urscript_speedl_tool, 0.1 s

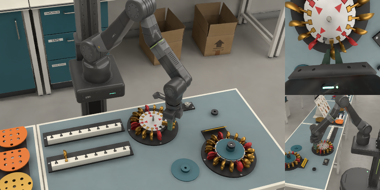R 172 1271 1261, 1 100 -1, 47 0 88, 14. Base. Camera 1313, 2 65 76, 100 -3 0

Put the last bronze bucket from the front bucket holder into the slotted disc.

speedl(in_tool([0.002, -0.001, 0.026, 0.00, 0.00, 0.00]), a=5)
rq_move(255)
set_base([0.000, 0.000, 0.00])
